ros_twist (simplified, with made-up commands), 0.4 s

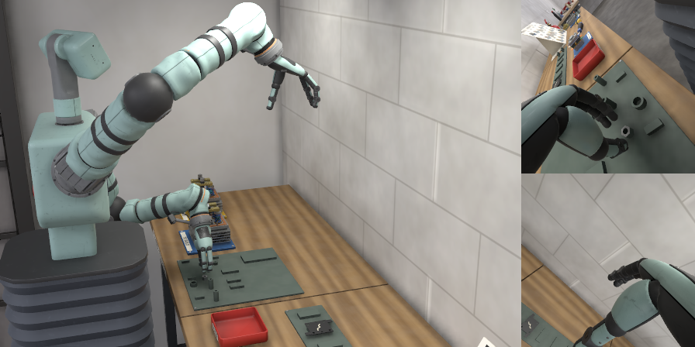R 484 -284 1464, 0 0 -100, 100 0 0, 81, tips 13 -10 103, 18 89 104, 3 90 105. L 319 79 927, -1 0 -100, -16 99 1, 25, tips 12 -20 105, 20 -58 105, 6 -58 106. Base. Camera 85 -1640 1756, 22 93 -30, 97 -24 -3

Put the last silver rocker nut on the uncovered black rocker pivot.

right_twist: {linear: {x: 0.000, y: 0.000, z: 0.000}, angular: {x: 0.00, y: 0.00, z: 0.00}}
right_gripper: {position: 0.081}
right_thumb: {thumb_x: 0.000, thumb_y: 0.000, thumb_z: 0.000}
right_index: {index_x: 0.000, index_y: 0.000, index_z: 0.000}
right_middle: {middle_x: 0.000, middle_y: 0.000, middle_z: 0.000}
left_twist: {linear: {x: -0.001, y: -0.009, z: -0.009}, angular: {x: 0.00, y: -0.01, z: 0.01}}
left_gripper: {position: 0.025}
left_thumb: {thumb_x: 0.000, thumb_y: 0.000, thumb_z: 0.000}
left_index: {index_x: 0.000, index_y: 0.000, index_z: 0.000}
left_middle: {middle_x: 0.000, middle_y: 0.000, middle_z: 0.000}
cmd_vel: {linear: {x: 0.000, y: 0.000}, angular: {z: 0.000}}
